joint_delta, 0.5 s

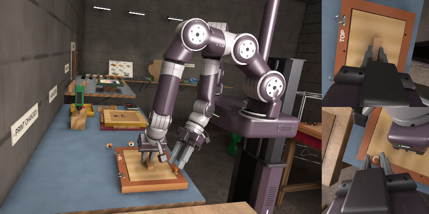R joints -60 45 17 114 35 -29 -6, 325 150 942, 47 26 -84, 50 -87 1, 30. L joints -2 47 22 103 -100 -32 15, 410 60 921, 0 -53 -85, -100 0 0, 19. Torso joints 820. Base. Camera 604 846 1310, -27 -94 -22, -96 26 10

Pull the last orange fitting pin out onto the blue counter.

R502528506473487494511500 L498509504493507504494481 B500500500
